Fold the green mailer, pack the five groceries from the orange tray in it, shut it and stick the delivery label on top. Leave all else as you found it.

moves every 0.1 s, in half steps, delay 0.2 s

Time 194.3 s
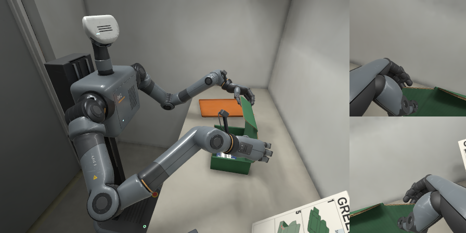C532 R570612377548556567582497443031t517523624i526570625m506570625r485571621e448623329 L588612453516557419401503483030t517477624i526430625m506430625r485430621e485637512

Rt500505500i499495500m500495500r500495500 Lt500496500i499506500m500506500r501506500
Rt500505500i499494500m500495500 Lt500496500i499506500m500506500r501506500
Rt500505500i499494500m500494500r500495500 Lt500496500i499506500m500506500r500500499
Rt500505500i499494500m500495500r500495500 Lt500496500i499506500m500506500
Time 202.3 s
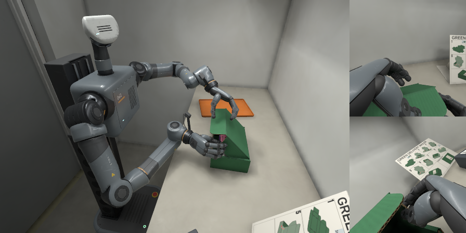C532 R546628394598521504507488401000t517539623i524554624m506554624r486559620e444644352 L549607418487576437403503523060t517492624i527415625m506415624r484415621e498591537

L497538504497498491500
L495538503496498485500
L491534503495498477500
L490532502494498471500e472546512
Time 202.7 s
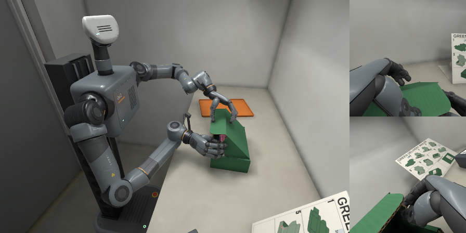C532 R546628394598521504507488401000t517539623i524554624m506553623r486559620e444644352 L549613418492576436403509522060t517492624i527415625m506415624r484414621e497595538

L490526502493500477500t499500500
Lr500502500
L500512500500500500500r500504500
hold
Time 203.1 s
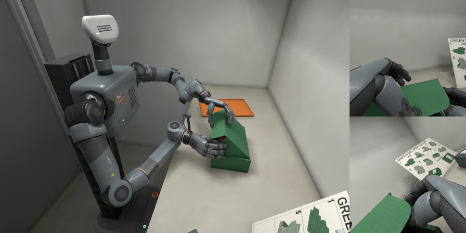C532 R546629395598521504507488401000t516538623i524554624m506553623r486559620e444644352 L548617418506574433406527521060t518491624i527415625m506415624r484411621e492603540

Lr500505500
Rt501513496i499489496m500499500 Lt498500500r501506500
Rt501506498i500495498
R500498498t500500499i500501500m500501500 Lr501507500
R484494496t500499500r500501500
R462490494t500499500i500502500m500502500r500502500 Lr501507501
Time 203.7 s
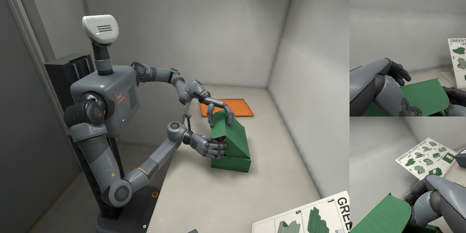C532 R546629395598521504507488401000t515537624i524554624m506553623r486559620e444644352 L548617418507574433406528521060t518492624i527415625m506415624r484413620e491604540

R451484476t501499500i500503500m500503500r500503500 Lt498499500
R451480450500500502500t501499499i500504500m500505500r500505500 Lt500496500i500501500m500501500r500502500
R477482440495490509500t502494499i501510500m500511501r499510501e457470435 Lt500492500i500504500m500502500
R514488449487474518500t501487499i501514500m500515501r499512501e473452423 Lt501489500i500505500m500503500r500499500
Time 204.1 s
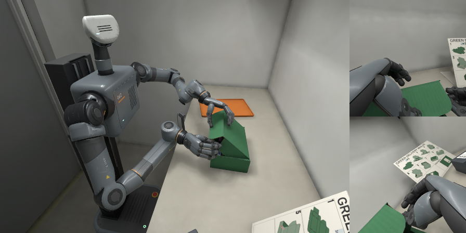C532 R538626391598521505507487401006t515534624i524557624m506555623r486562620e439644349 L547618419506574433406527521062t516493624i527415625m506415624r484417621e491604540

R542492464482462526500t501484500i502518500m500518501r498517501e487440423 Lm500502500
R558494476479454531500t500482501i502518501m500519501r499514501e503430428 Lt500496500i500501500
R565494484477452533500t500482501i502518501m500518501r499517501e516422434 Lt499500500i500498500m500499500
R567494484475450535500t500481500i502518500m500519500r498520500e525412439 Lt499502500
